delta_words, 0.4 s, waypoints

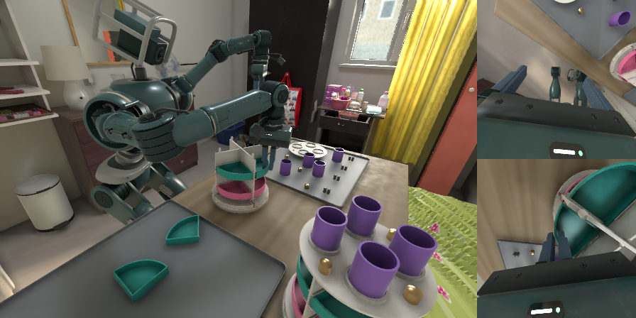R 94 310 564, 1 100 0, -95 1 32, 8. L 89 173 959, 0 100 0, -27 0 -96, 110. Base. Camera 1240, 1 46 89, 100 -2 0

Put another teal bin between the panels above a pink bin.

R left 6 away 2 tipaway 0 open 1 L right 0 B500500500
